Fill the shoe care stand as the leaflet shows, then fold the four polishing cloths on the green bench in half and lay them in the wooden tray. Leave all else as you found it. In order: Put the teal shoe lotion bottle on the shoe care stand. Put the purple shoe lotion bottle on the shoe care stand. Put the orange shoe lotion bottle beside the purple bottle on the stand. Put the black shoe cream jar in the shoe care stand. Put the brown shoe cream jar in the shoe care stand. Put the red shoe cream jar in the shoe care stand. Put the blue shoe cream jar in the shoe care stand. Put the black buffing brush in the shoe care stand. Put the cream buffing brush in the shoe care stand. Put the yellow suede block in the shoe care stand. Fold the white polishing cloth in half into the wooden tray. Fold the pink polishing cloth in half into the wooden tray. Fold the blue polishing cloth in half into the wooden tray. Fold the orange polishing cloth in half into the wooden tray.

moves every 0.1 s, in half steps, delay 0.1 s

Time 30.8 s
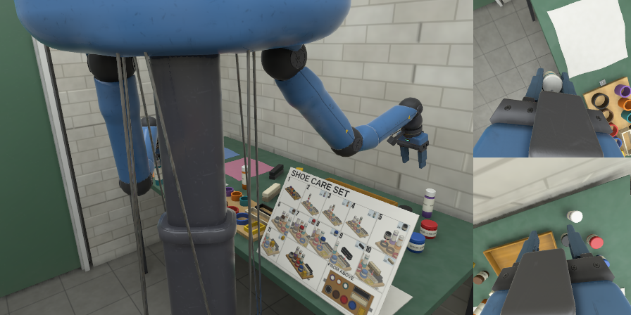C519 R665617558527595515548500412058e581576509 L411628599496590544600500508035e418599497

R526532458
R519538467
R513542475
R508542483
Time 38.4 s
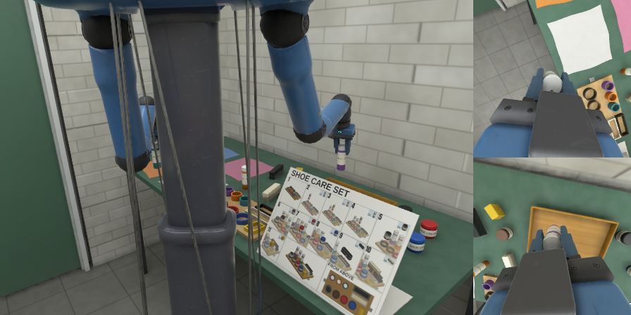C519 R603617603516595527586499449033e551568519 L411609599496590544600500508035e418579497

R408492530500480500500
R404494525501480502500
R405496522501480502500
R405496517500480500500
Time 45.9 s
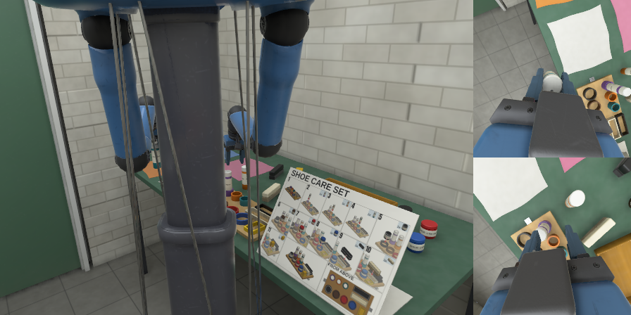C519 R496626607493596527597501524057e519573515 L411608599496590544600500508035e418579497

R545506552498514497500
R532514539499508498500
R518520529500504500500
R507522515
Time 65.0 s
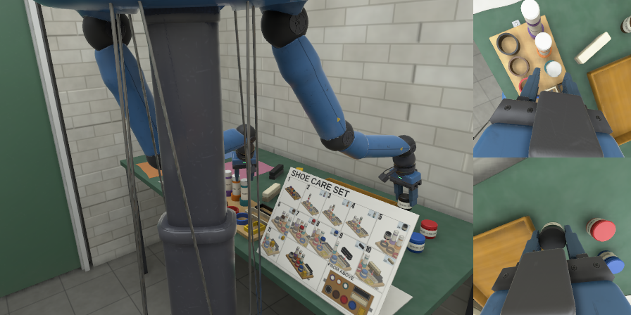C519 R651644542522597511546500411049e569569499 L501628570497590543600500508047e440578495

R466464552498486501500 L425476509489490497500
R455470568500482500500 L409488517489490497500
R449476577500482500500 L402492521490490499500
R447478581500480500500 L402492521488490500500
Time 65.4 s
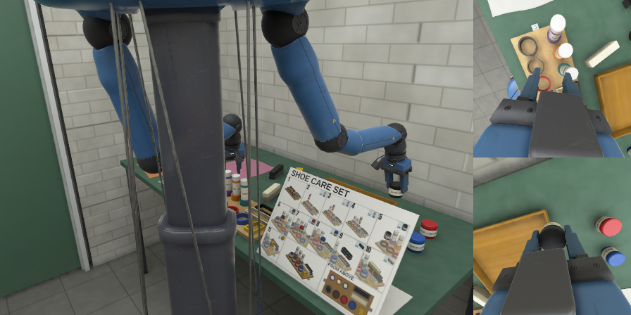C519 R643637554521597513555500417049e564569503 L484624572496593536599499515047e432580492

R447478581500480500500 L404490520487490499500
R443480578501480502500 L406492519489490497500
R439480576501480502500 L405492522490490499500
R435480574500480500500 L406494523488490500500
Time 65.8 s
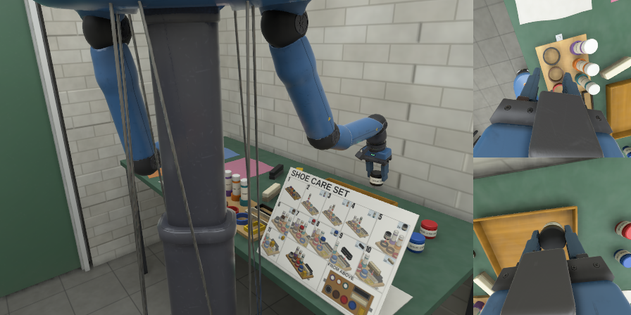C519 R631632572518597516567500426049e561569509 L463622576495596527597499523047e427580492

R430480570500480500500 L404496525490488499500
R427480565500480500500 L404498525489486497500
R424482559501478502500 L405498526491486496500
R419484555501478502500 L407498528492484498503
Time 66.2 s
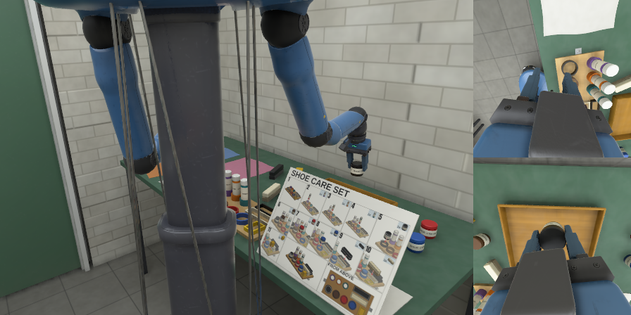C519 R615628587516597518578499437049e556569514 L442621582495598518595499532047e424579497

R417486552502480499500 L408498530492484498500
R416486550500480500500 L408500530491484496500
R414486547501480502500 L408502530491484496500
R411486542501480502500 L409504531492482498504
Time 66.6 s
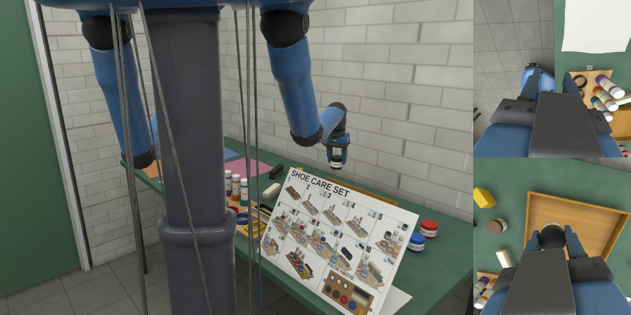C519 R597625599513597521587499451049e549569517 L422621589496599511590499543047e420577505

R407488537500478500500 L409504531493482497500
R407488532500478500500 L409502531492484495500
R405488526500480500500 L415502530492486495500
R402490521501480502500 L426500525493488497500
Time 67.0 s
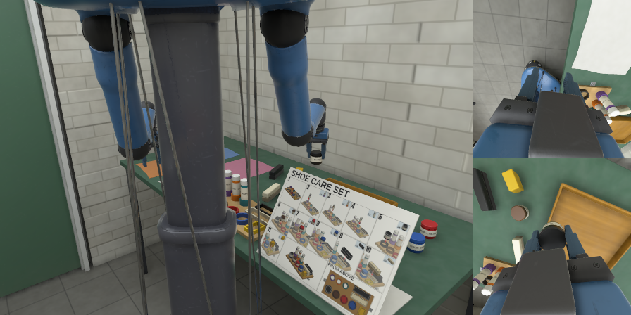C519 R576622607509597523594499465049e542570519 L401622596499600504584499554051e413573517

R402492517501478502500 L442500517494490499500
R401490512500478500500 L459500514497492499500
R402492505500478500500 L476500508498496501500
R403494500498480501500 L488498503
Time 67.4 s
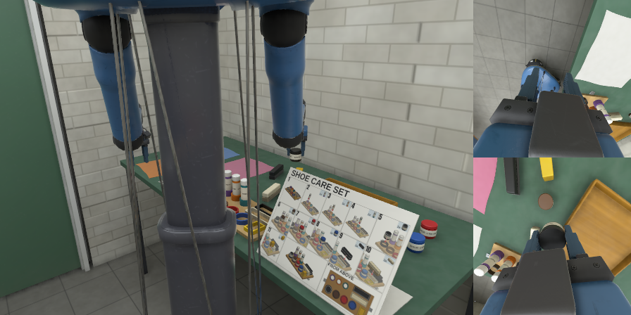C519 R557621611506597524598499479049e537571519 L391623600500600500580499559051e409570522

R402494495499480503500 L496500500500498500500
R400494492501478502500
R402496486500478500500
R402496483500478500500 L502498499
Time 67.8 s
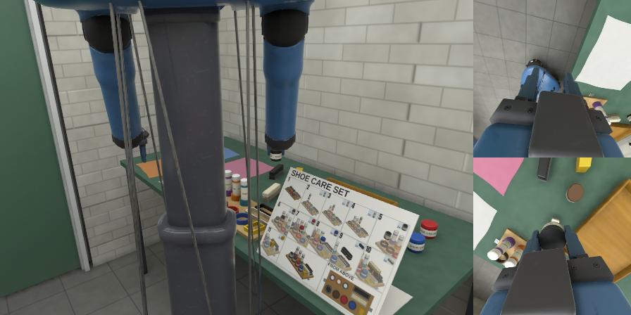C519 R532620610501597525600500497049e528573515 L389623600500600500580500561051e409569523

R403496481501478502500
R402498476500478500500
R405498472500478500500
R406498467498476501500
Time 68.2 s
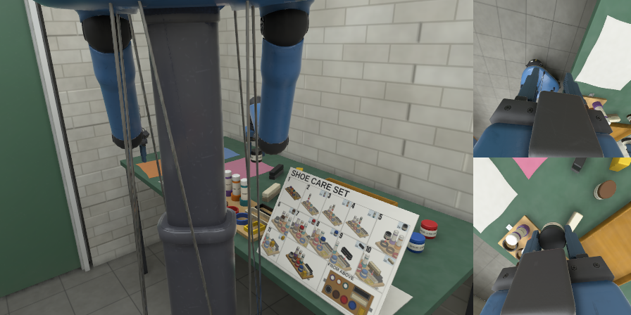C519 R511619605498597525599499514049e522574512 L389623600500600500580500561051e409569523

R407500464499476503500
R409500460501476502500
R411500456500476500500
R412502454500476500500
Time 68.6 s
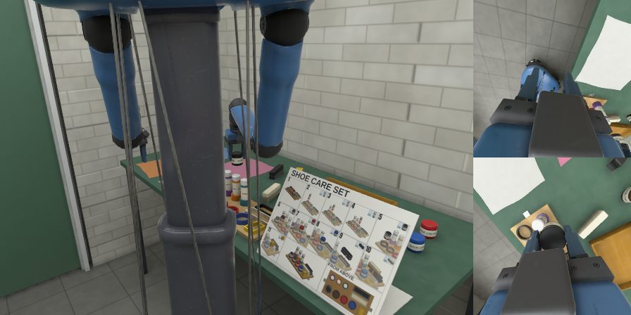C519 R493619598493597524596500529049e519575508 L389623600500600500580500561051e409569523

R412502454500476500500
R419504457500476500500
R433516464499480503500
R451530474499484503500
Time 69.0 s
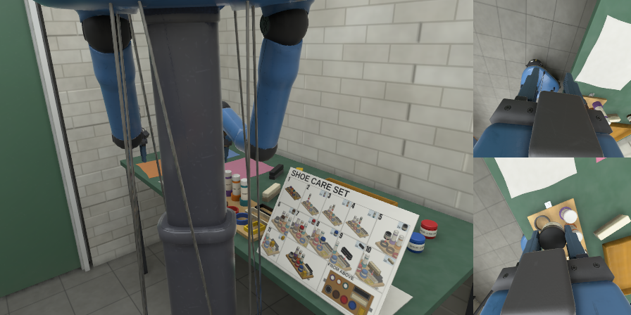C519 R472620587489597522588499548049e514576504 L389623600500600500580500561051e409569523

R472540485
R487548491
R497552495
R501552497
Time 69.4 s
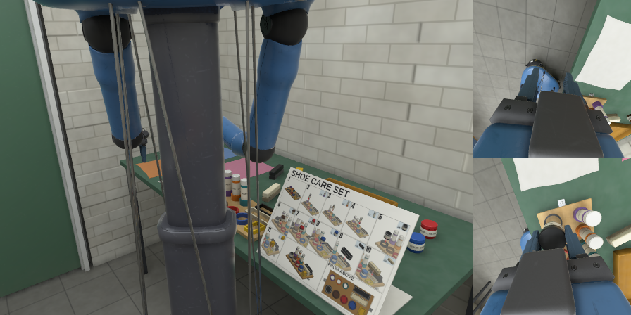C519 R466629584487597521585500553049e513577503 L389623600500600500580500561051e409569523

R502552499
R500552500
R500550500
R500544500
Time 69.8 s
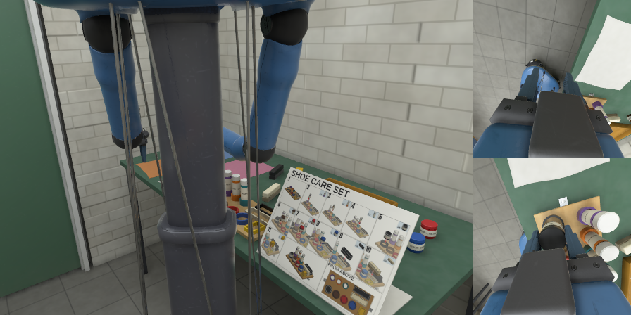C519 R466642584487597521585500553049e513576503 L389623600500600500580500561051e409569523

R500532500
R500518500
R500508500
hold
